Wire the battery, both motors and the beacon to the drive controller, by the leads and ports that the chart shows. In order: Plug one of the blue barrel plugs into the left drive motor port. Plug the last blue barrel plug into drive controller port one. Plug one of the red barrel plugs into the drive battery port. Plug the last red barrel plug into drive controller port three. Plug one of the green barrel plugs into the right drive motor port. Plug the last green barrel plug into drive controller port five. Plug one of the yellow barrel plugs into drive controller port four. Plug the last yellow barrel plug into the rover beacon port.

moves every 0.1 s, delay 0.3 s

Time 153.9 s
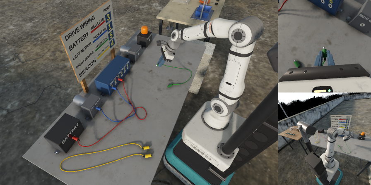C550 R529694473460592503486490599013e602595407

R475508542496520506500
R474512540497520506500
R475516533498518506500
R478518524499514505500
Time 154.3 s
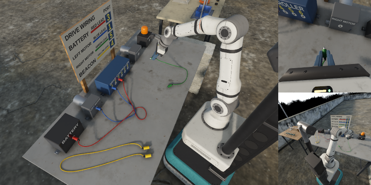C550 R519695491458590512514493599013e594598419

R485515514500509503500
R493508506500505502500
hold
R501499499
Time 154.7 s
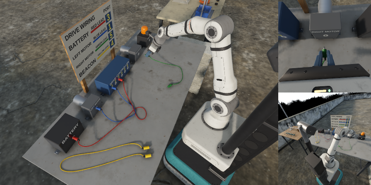C550 R509701504455587519538499592013e586604429

hold
R499500500
R495499502
R491499505
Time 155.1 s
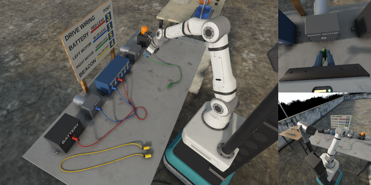C550 R507703506455586521543500590013e584605430

R488500507
R488500507500500501500
R489499505
R491499504
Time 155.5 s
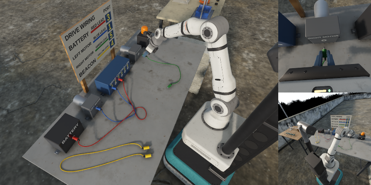C550 R505702507455587521542500591013e583606431

R492500504
R492500504
R492499504
R492499504
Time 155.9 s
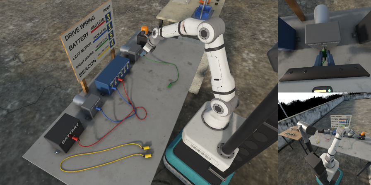C550 R500703509454586521542500591013e580608433

R491499504
R490500504
hold
hold
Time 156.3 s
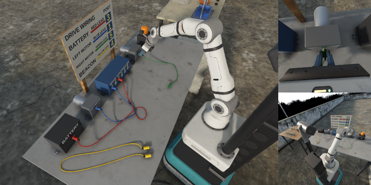C550 R498703510455587521542500591013e579610435

R497499501
R500499500
R500499499
hold
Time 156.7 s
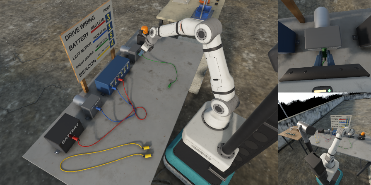C550 R498703511455587521543500591013e578610435

hold
R500499499500500500517
hold
hold
R501500500
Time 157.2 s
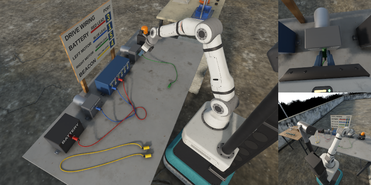C550 R498703511454586521543500590013e579610435

hold
hold
R504494498500499500500
R510483495500498499500
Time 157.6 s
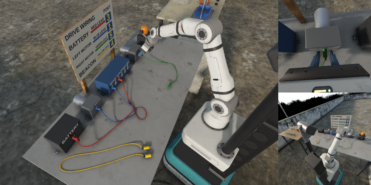C550 R498702510454586521543500590030e579610435

R516476490501495498500
R519477485503490495500
R520485480503485493500
R521490476504483491500
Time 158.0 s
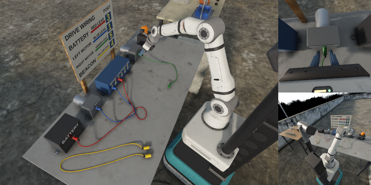C550 R500698509454586521541500591030e580608433

R522493474505482492500
R522494472505482492500
R523496472505482493500
R522498472506482493500
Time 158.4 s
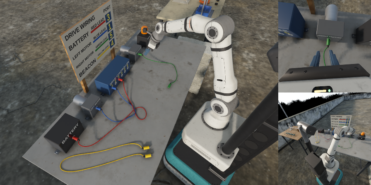C550 R509692501459590517521491597030e586603426

R522499471506482494500
R522500471505482494500
R522501471504482494500
R522501471503481494500
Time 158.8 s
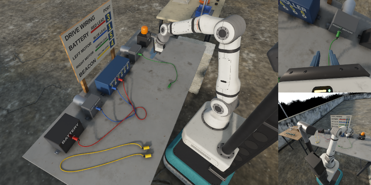C550 R518691490464592515495482598030e593598418

R521501470501481495500
R521501470499481496500
R521502470498481496500
R520502471496481496500
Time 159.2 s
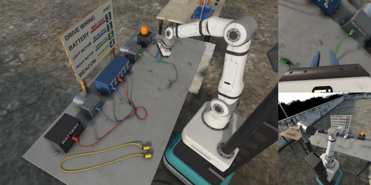C550 R527691478467594511468478592030e600595409

R519503471495481496500
R518504471493481497500
R517505471492482498500
R517505472492482498500
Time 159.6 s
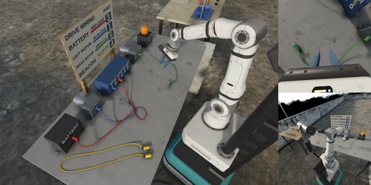C550 R536692467471596500444483581030e605594403

R516506472491482498500
R516508472491482499500
R513512475491483500500
R509515478492484500500
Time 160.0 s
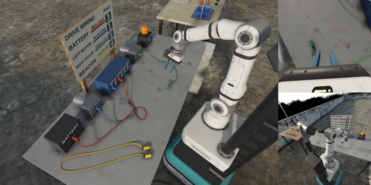C550 R543694455477596484425493565030e607593401

R504514484494488500500
R501508492
hold
R500499500500500500500
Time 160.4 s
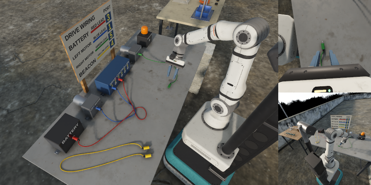C550 R548699446483593468411500546030e606594402

hold
R500501500
R499509497
R497518494
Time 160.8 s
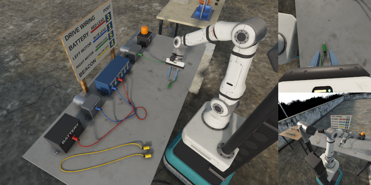C550 R548700444484593466410500544030e605594404

R495523492500499500500
R495523492
R496520493
R498515495
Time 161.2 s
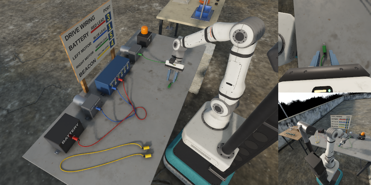C550 R547705443484593466410501544030e604594405

R499508497
hold
hold
hold
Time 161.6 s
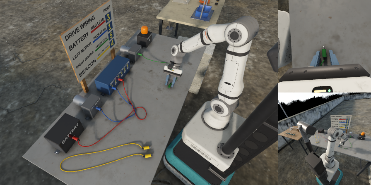C550 R546712440484593466410501543030e600595408

R500500500501500500470
hold
hold
hold
hold
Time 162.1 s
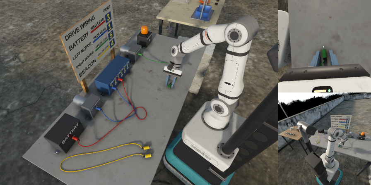C550 R546713440484593467410500543030e600595408

hold
R500494500500501500500
R500483500500502500500
R498475501502506499500
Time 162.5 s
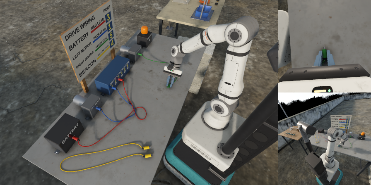C550 R546713440484593467410500543014e600595408

R495473502504511499500
R489476504505516498500
R484479506506518499500
R479483507506518499500
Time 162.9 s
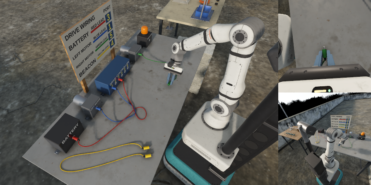C550 R545706440483594469412500548014e603594404

R476486508506518500500
R474489508505519501500
R472491509505519502500
R472494509504519502500
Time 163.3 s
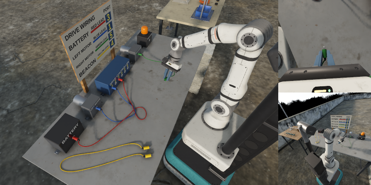C550 R538698443478596482427496568014e608593398

R471496509503519502500
R470497509501519502500
R470498509500519502500
R470499509499519503500
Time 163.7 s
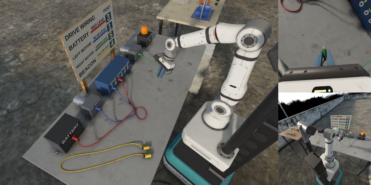C550 R527695446473596494447490584014e607593398

R469500508499519503500
R469500508498520502500
R469502508497519502500
R470502509497519503500
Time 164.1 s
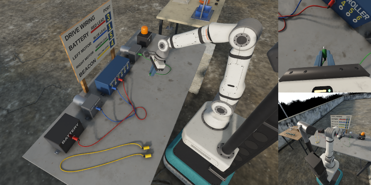C550 R515694449469595502472489595014e601594401

R471503509497519503500
R470504509497519503500
R470507509497519502500
R471509510497519503500
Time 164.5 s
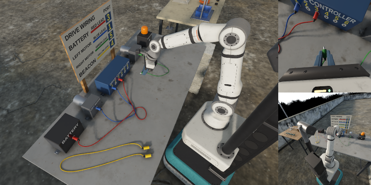C550 R502695452468594507499492600014e593596405

R473511510498519504500
R476512510499518504500
R481514509500515503500
R487512507500510502500
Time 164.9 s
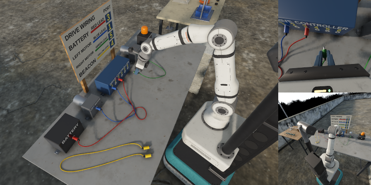C550 R490698456467594511525498597014e583599409

hold
R499500500500501501500
hold
hold
